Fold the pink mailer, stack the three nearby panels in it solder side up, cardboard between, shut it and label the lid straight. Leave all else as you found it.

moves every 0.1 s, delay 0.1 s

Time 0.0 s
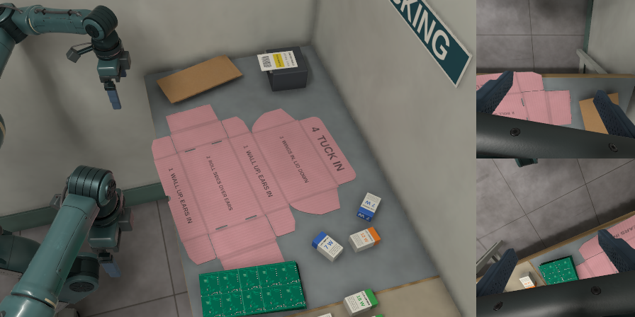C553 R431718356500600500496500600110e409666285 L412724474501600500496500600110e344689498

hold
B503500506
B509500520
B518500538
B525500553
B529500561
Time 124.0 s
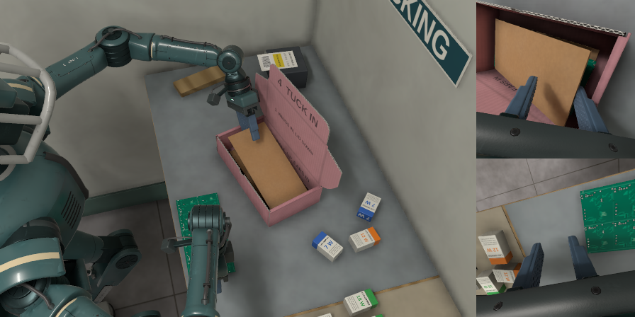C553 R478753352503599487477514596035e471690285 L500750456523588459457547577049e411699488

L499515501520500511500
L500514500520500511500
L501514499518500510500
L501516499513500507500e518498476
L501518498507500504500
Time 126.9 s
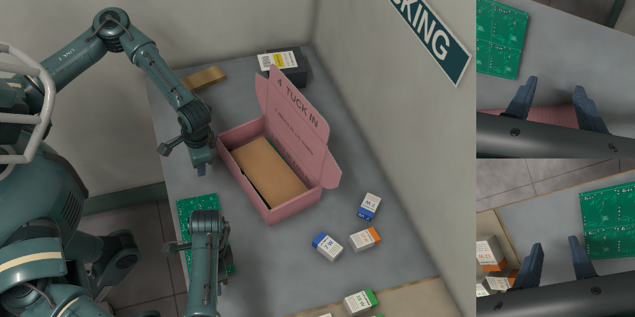C553 R477758352503599487477514596035e472692286 L463753431497599513472487595049e417680479

R500504500 L492520491500504501500
hold
R500500500 L500501500
hold
hold
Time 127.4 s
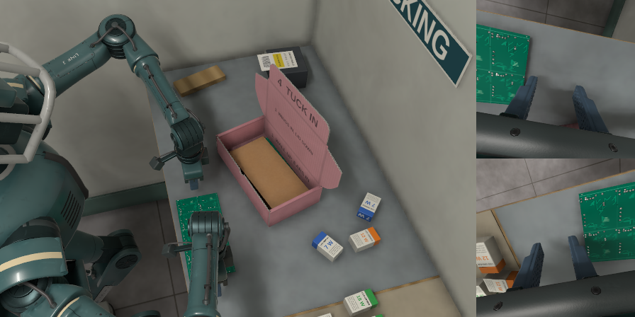C553 R478759352503599487477514596035e472693286 L461760428497599514477486596049e419683478

hold
R500475501 L500481500
R502453504 L502464501
R511453520501498499500e506477515 L506457507500499500500e491478503
R521469536502496498500 L511464514499497500500e491483504
R528484549503495497500 L520477524498495499500e491494508
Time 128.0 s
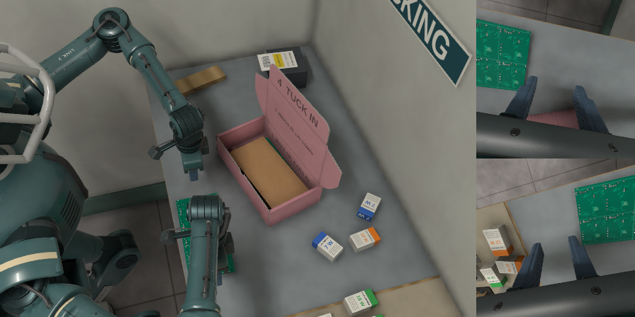C553 R479745356504599488476513596035e473687288 L461748429497599513477486596049e417678479

R530494555504494497500 L526491532497494499500e493503509
R532499557505493497500 L529498536497493499500e495506508
R533499557505493496500 L529500537497493498500e497507506
R532499557505493496500 L529501536497493498500e499508504
R532500558505493496500 L529501536497492499500e503509500
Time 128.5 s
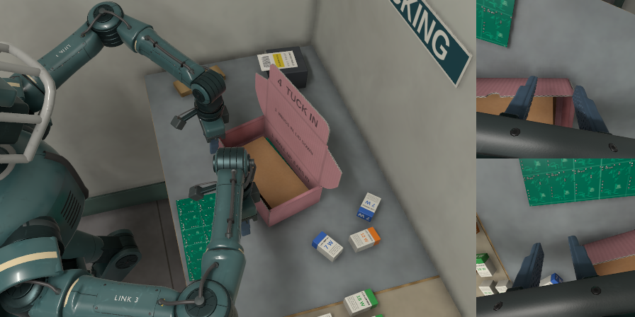C553 R495740384510599495466508594035e480683313 L474741446497600508466492594049e413678482

R533500558505493496500 L530500536497492499500e504510498
R532500557505493496500 L529502535497493498500e506510496
R532500557505493496500 L526508532497494498500e508511494
R530503554505494496500 L521515526498495498500
R523517540504495497500 L513523516499497499500
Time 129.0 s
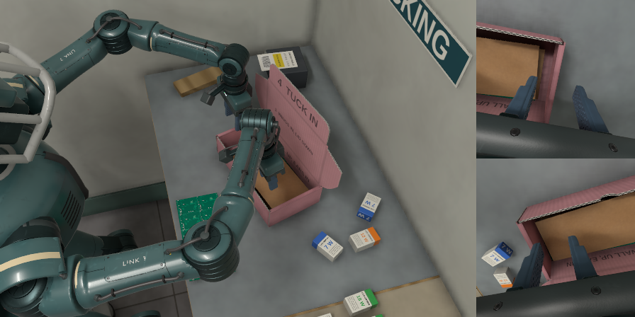C553 R511740414516599505455503589035e480686341 L489743465499600501453499588049e417683481

R515531524503497497500 L506528507
R508540511 L502530501
R503539503 L500529500
R501525500 L499518500
L499506500
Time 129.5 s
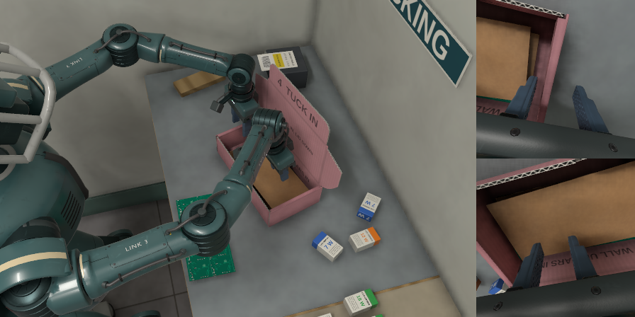C553 R518755427518598509451501587035e476696354 L493757469500600500451500587049e419692480

R500500500
L500500500
R500501500 L500501500
R500504500e500499500 L500507502500499500500
R500509500e500501500 L499514503
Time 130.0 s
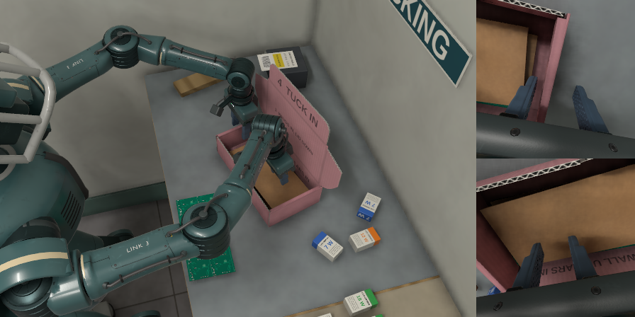C553 R518758427519598510451501587035e476697354 L492759469500600500451500587049e419693480

R501511500500499501500 L499518502
R500511500 L499517501
R500506500 L500509500
hold
hold
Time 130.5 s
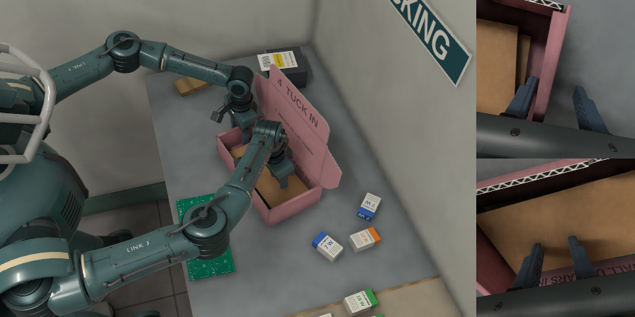C553 R518762427518598510450500587035e476699355 L492766470500600500450500587049e419697480

hold
R500502501
R499504502
R498505504
R496504506
R495503507
R496500506500500500500
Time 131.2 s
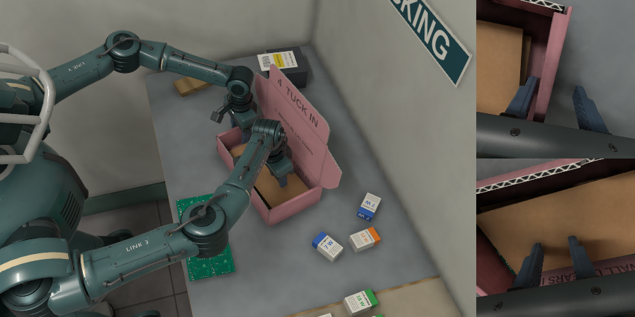C553 R518762428518598510451500587035e476699356 L492766470500600500450500587049e419697480

R497493504
R499486502
R500487500
hold
R500500500
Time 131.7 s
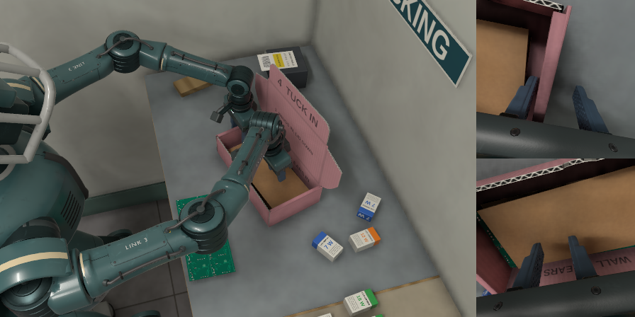C553 R517758429518598510450500587035e475697357 L492766470500600500450500587049e419697480

hold
R501497499
R506480492
R512464483
R518468470e509481476
R523485460e510490467 L500500501
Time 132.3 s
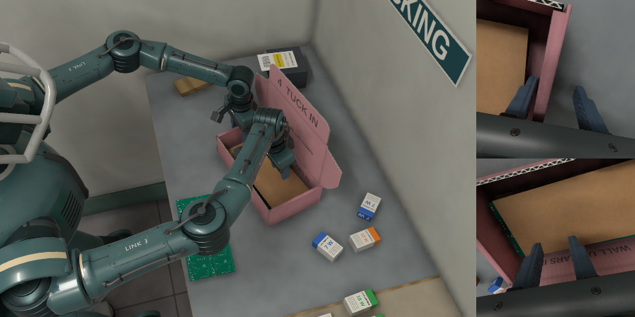C553 R519750426518598510451500587035e477694354 L492766470500600500450500587049e419697480

R525500456e510499466
R522509460500500501500e507503470
R514521475 L499500501
R506530490
R501531498
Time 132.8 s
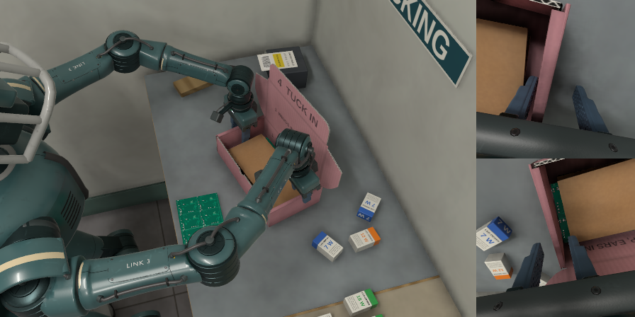C553 R530750407518598510451500587035e481693338 L492766470500600500450500587049e419697480

R501525499
R500520499
R500516500 L500500501
R500510500
hold
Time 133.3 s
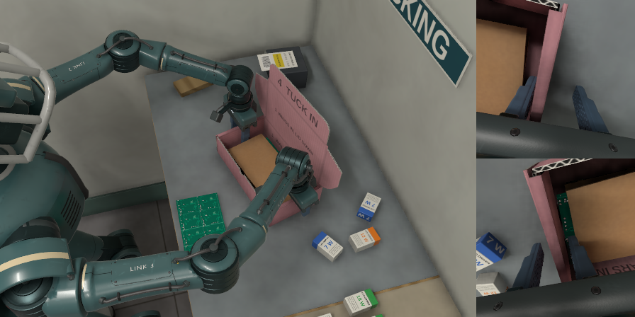C553 R531763406518598510451500587035e481699338 L492766471500600500450500587049e419697480

hold
hold
hold
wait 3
R500504500
hold
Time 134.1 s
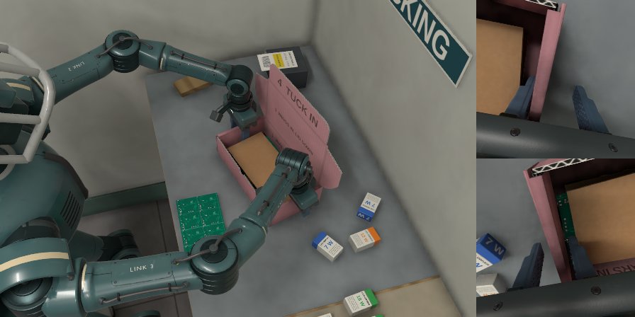C553 R531763406518598511450499587035e481700338 L492766471500600500450500587049e419697480

R499503502
R498503504
R497504506
R497504505
hold
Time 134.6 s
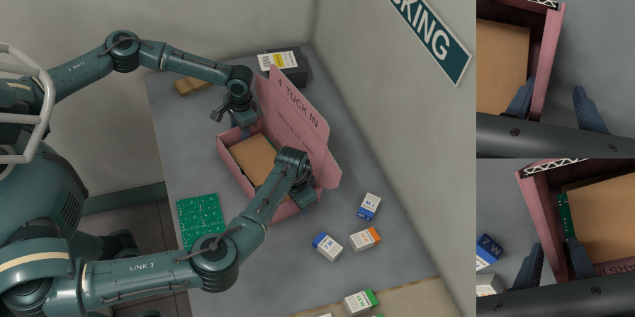C553 R530763407518598510451500587034e481700339 L492766471500600500450500587049e419697480

R498503503 L501501500
R498496502
R499488501
R500488501
R499494501
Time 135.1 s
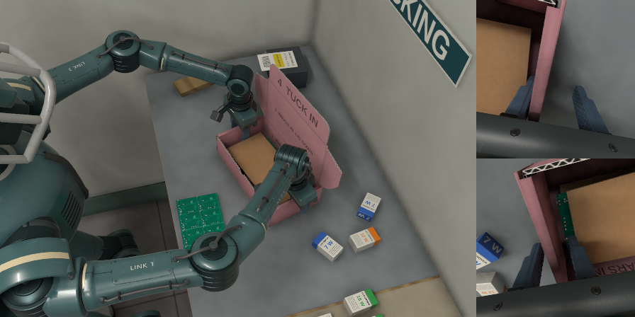C553 R530761407518598510451500587035e481699339 L492766471500600500450500587049e419697480

R499499501
hold
R500497501 L500497500
R499484501 L500478500e498485501
R499470501 L500458500
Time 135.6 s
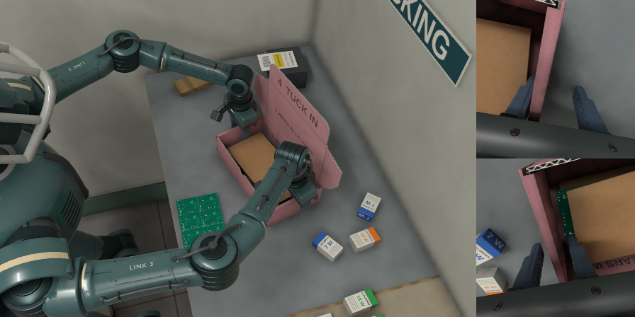C553 R530759407518598510451500587035e481698339 L492765471500600500450500587049e419697480

R499462501e499480499 L500446499
R496464498500500501500e499478497 L498450496
R476476485496500504500 L490467482501500501500
R454489471492501507500 L480487466503500501500
R443496464490501509500 L475496456503501501500
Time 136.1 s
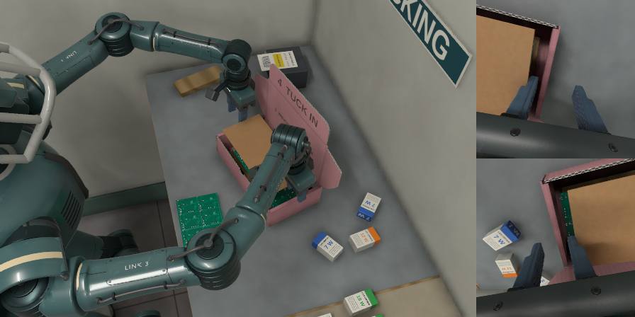C553 R524743403515599505451503587033e481689336 L489743467499600502450498586047e416684481

R440499464491501509500e500492465 L474497453502501501500e498487499
R443504462493504507500e498495463 L474499452502502502500
R454511450494508504500e496501455 L472504460503503502500
R459515447496510502500e492503449 L471511462503508502500
R462517447498511501500 L471517465503511502500
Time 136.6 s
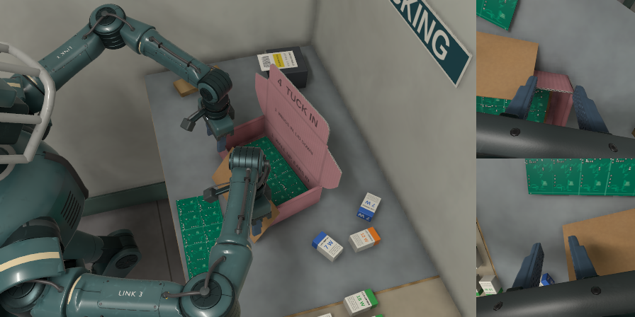C553 R497745380505599491458510590035e481686315 L475744444497600508454491588049e415679481

R463518446498512501500 L471522468502514502500
R464520448498511501500 L472525471502515501500
R470525457498509500500 L479528479502512501500
R478528469498507500500 L487528486501507501500e508509494
R488520484 L495519494
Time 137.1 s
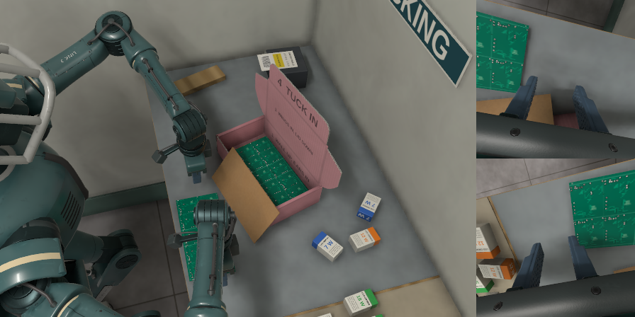C553 R480756355504599488475513596035e474691289 L462757429497599514476486596049e418682479

hold
R499501499 L500500500
L500499500
hold
hold
R500507501500501500500 L502507498500501500485
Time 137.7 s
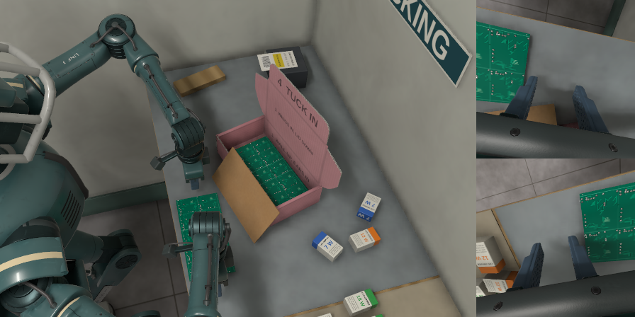C553 R478760352503599487477514596035e472693286 L461760428497599514477486596049e419683478

R499515502500502499500 L503515496500502500500
R499518503 L502518496
R499515503 L500516496
R499509505 L500509495
R498504507 L502503492
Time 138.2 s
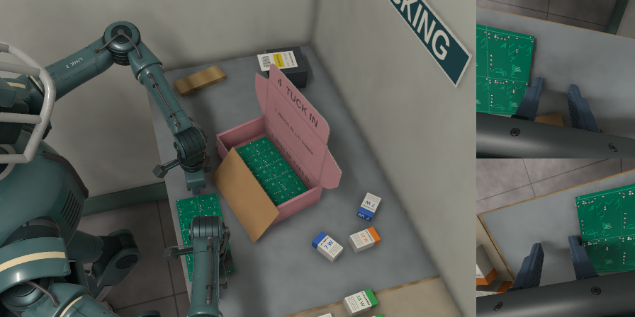C553 R477766353503599486479514597035e473695288 L462767426497599514478486597034e421687476

R498500509 L503500491
R498499509 L502500491
R499499508 L501500493
R500499506501500500500
hold
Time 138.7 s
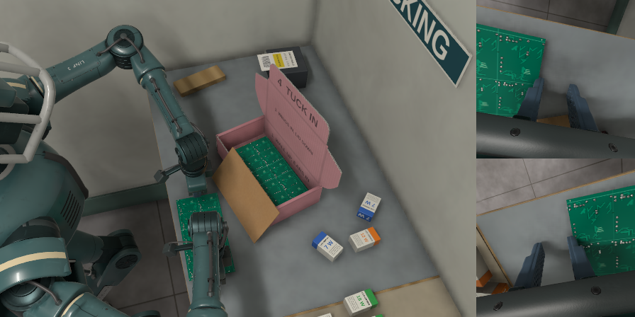C553 R476767356503599485479516596032e475696292 L463767424497599515478485596032e423688474

hold
R500494506 L500495494
R499486506 L501487494
R499474506e499486500 L501474494
R499464505 L501464494
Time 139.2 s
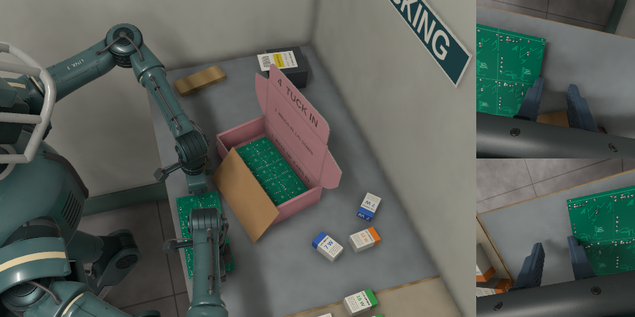C553 R476763356503599484479516596033e475695292 L463764424496599516478484596032e423687474

R501459507 L501460495e493477502
R504460510502499501500 L503460498498500499500
R515467521502497501500 L511467508498498499500
R527477532503495500500 L518477518498496500500
R535488540503494500500e512492535 L523489525497495500500
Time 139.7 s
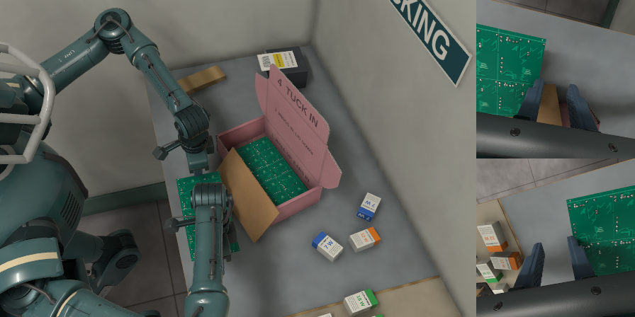C553 R481745360504599484476516596032e475687294 L465745428497599516475484595031e420677475

R537496543502493500500e512494540 L525497528497495499500
R538499545502493500500 L526500529498494499500
R539500546503493500500 L527501529498494499500
R538500546503493501500 L527500528498494499500e503505499
R538499546503493500500 L527500528498494499500e505504496
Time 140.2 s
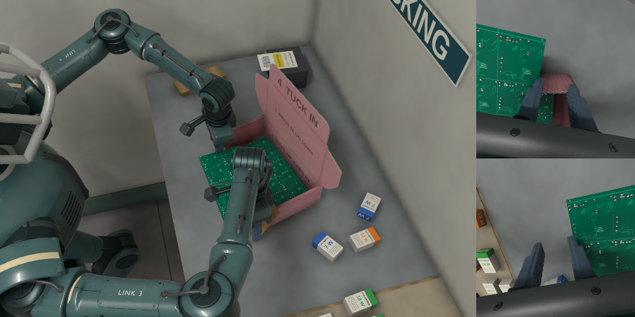C553 R502744380505599484465516592033e481685315 L478744446495599515464484592032e418679478

R538499546503492500500 L528500528498494499500
R536499546503492500500 L527501527498494499500
R531500542503493500500 L525500523498495499500
R526499537503494500500 L521500519499496499500
R522499533503495500500 L519499515499496499500
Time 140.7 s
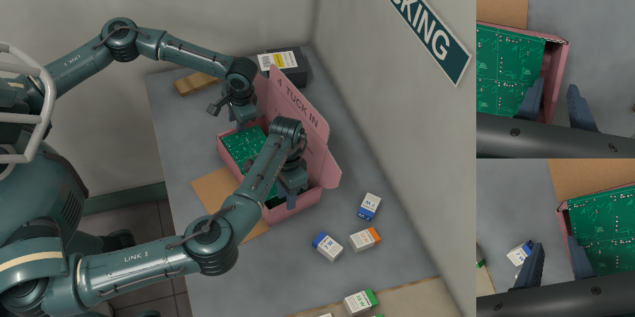C553 R521745400506599485455516588033e480688342 L490745463492599514454484588032e421683475

R512499523 L513500507
R502499513
hold
hold
hold
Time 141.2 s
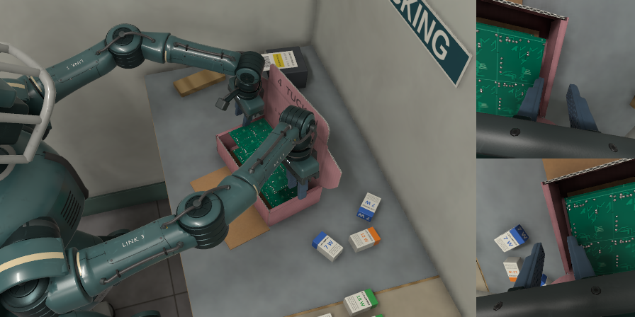C553 R527745406507599486453516587033e475691356 L494745468492599514451484586032e424686472

hold
R487500494502499501500 L493498481
R478500482e515490454 L484498469e490489510
R473499473 L479496461
R469499469 L474497457
R466499466 L471498454
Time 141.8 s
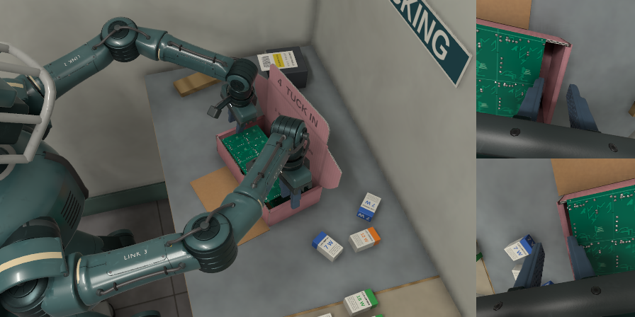C553 R521745398508599486452516586033e480688341 L488745460492599514451484586032e421682475

R465498464 L470497452e494491504
R465499463 L470498452e497490500
R465503463 L470501452e500493497
R467507465 L472505454e503496494
R469512466 L473510455e505498492
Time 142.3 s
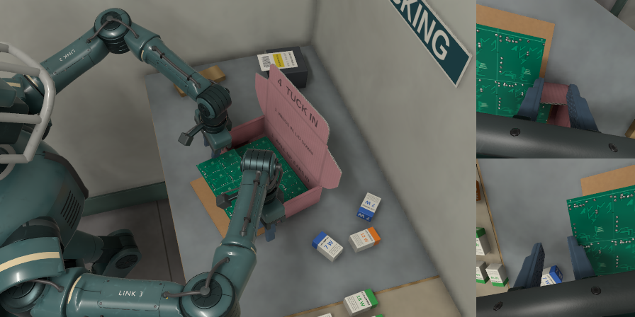C553 R505745376509599487452516586033e481686312 L472745438492599514451484586032e419678477

R471515468 L475514457
R472518468 L476518458
R472519468e485507464 L476519458
R473520469e484508468 L476519459
R475521473e484509471 L479520463
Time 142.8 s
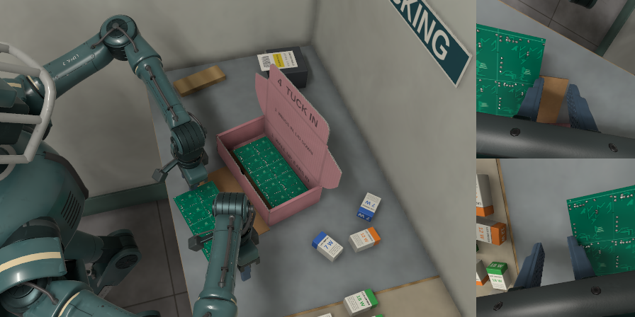C553 R491753356509599486452516586033e474690291 L458754418492599514451484586032e423679471

R482525483e489510481 L486524473
R490526493 L494525483
R495520500 L499519491
R497512502 L501511495
R499505501 L500505498
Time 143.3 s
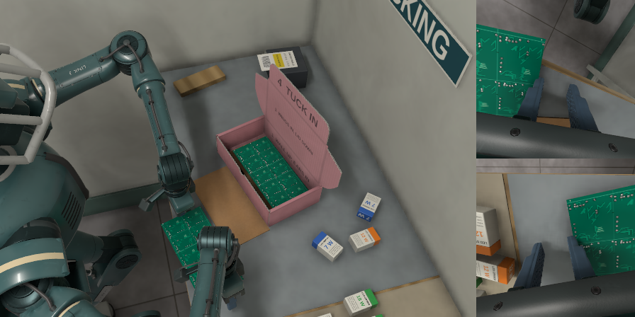C553 R485765347508599486452516586033e470695282 L452766408492599514451484586032e428685465

R501501499 L498501500
R502500497501500501500 L497499503
R502495496 L497495505
R503483495 L498482507e493487509
R506475502501500501500 L501474511499500499500e490482512
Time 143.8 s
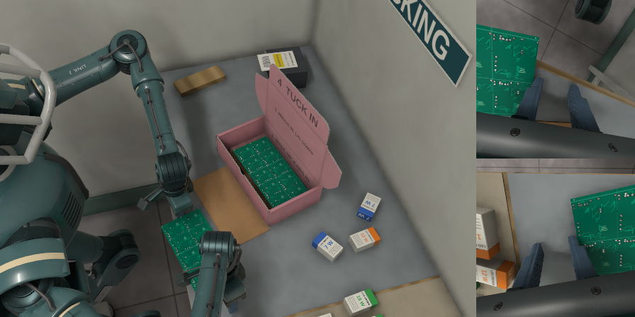C553 R485766345507599487452515586035e469696281 L451766409493599513452486586034e427686467

R513480519502500501500 L509480525498500499500
R519490535502500501500 L516492539497500499500
R522498543502500502500 L520500547497500499500
R523501545503500502500 L522502548498500499500
R524502546503500501500 L522503548498500499500
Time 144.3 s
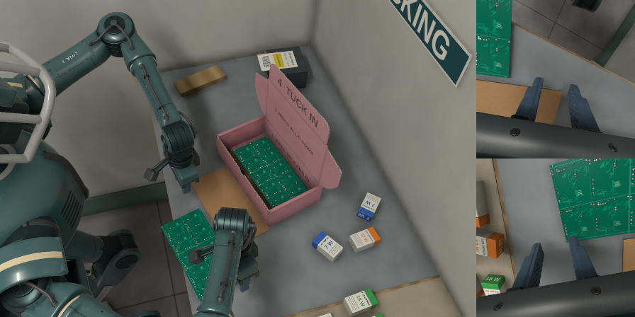C553 R493758357505599490451511587035e474692291 L456758425495600509451490587034e418682479

R522504544503500501500 L520505545497499498500
R517510536503499501500e510504533 L517510535e488506513
R511513524 L513513523499500499500
R506509511 L507508511
R502503504 L502503504
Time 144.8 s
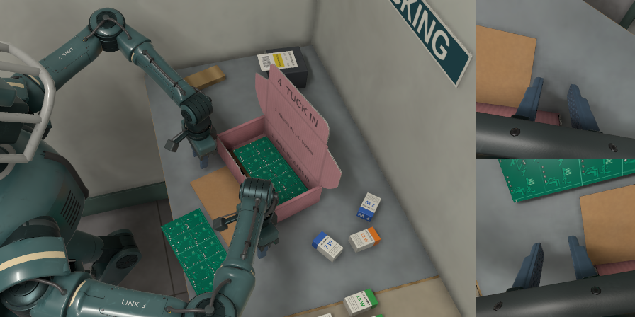C553 R502762377502600495451506587035e481694310 L465762445497600505451494587034e411686487

R500500500
hold
hold
hold
L499499499
hold
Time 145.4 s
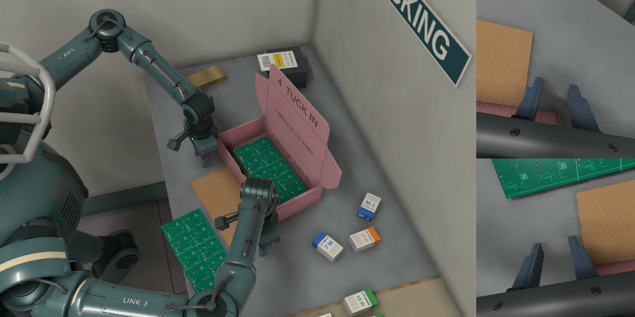C553 R503763378503600495451506587035e481695311 L466763446497600505451495587034e410687488

hold
hold
R500507501501501500500 L502507498
R499515501 L503515497499500500500
R499517501 L502517497
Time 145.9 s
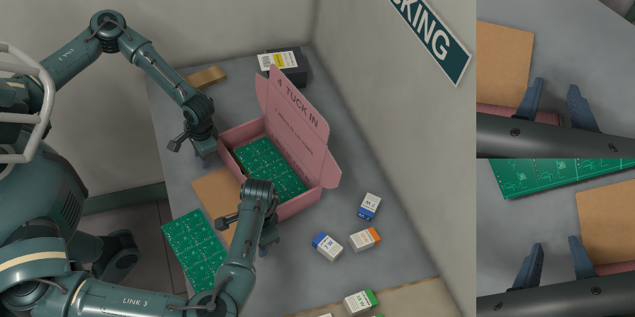C553 R503765379503600496451505587035e481695311 L466765446498600505451495587034e411687487

R499513501 L501514499
R499507501 L500508499
R500504501
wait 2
R500502500 L500504500
R500501501 L500501499
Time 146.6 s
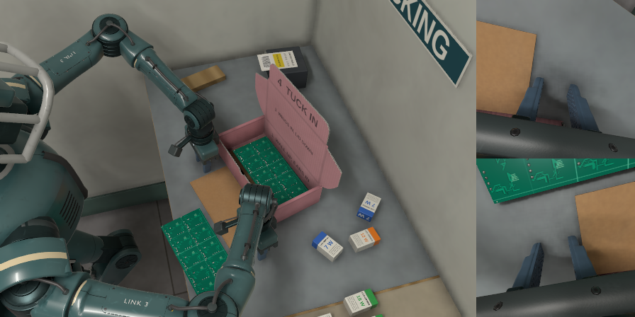C553 R502769379503600496451505587034e481698311 L467768445499600504451496587033e412690487

R499500503 L502500497
R497500506 L503500494
R496500507 L504501493
R496500507 L503501493
L503501495
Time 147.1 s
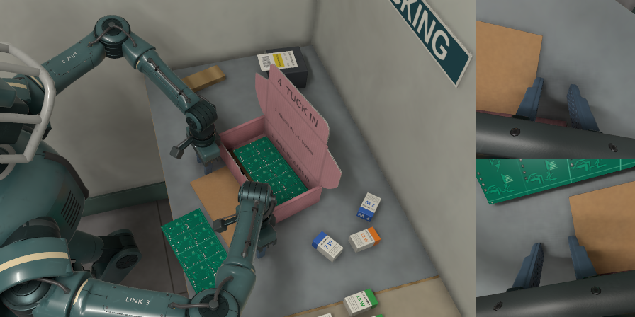C553 R501769380503600496451505587034e481698313 L467768444497600504451495587033e413690486

R498501505
hold
hold
R497497503 L501497494
R495492502 L499492493
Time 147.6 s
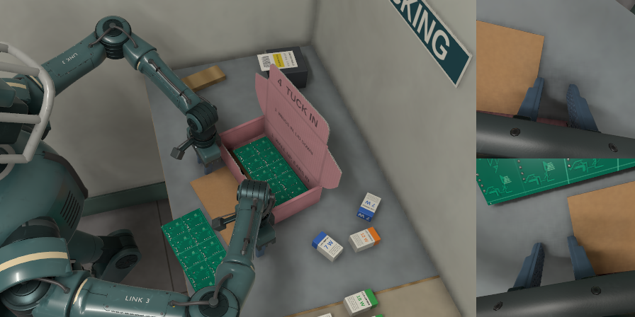C553 R501769381503600494452506587033e482698313 L468768443497600505450494587032e414690485

R493485502 L497485493e497489501
R491481502 L496481493
R493487502e499491496 L498486494
R496495503
hold
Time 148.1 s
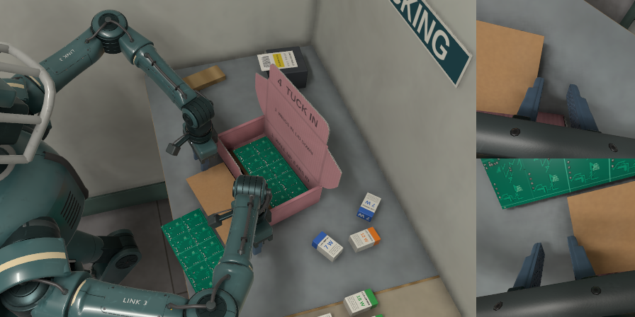C553 R499763379503600494452507587033e481695311 L466762442497600506451494587032e413686486

hold
R497485504 L502485496
R497471505 L502471496
R498464505 L502464496
R499466506 L504466497
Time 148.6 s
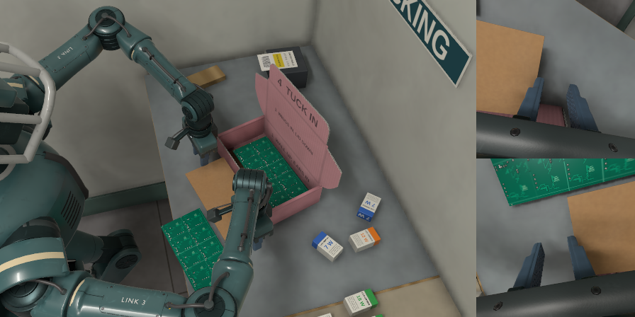C553 R499755380503600494452507587033e481692311 L466754442497600506451494587032e412683486

R507472512 L511472503
R515479520 L519480511e500491497
R521489526 L527489517
R524496529 L530496520
R525500530e502500537 L530500521
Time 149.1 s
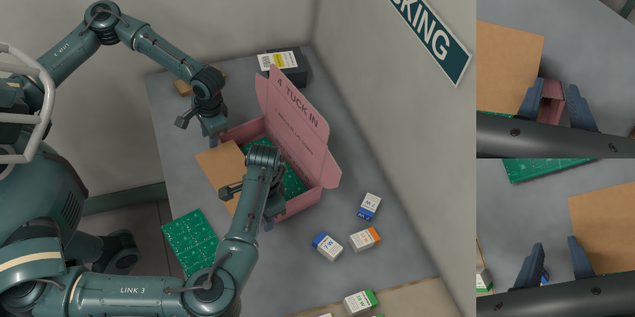C553 R507745386503600494452507587033e481688318 L473744449496600505450494587032e411678485

R526499531e500500539 L531500521
R526499531e498502541 L531500520
R526500531 L531501520
R525500531 L531501520
R523500529 L529501518
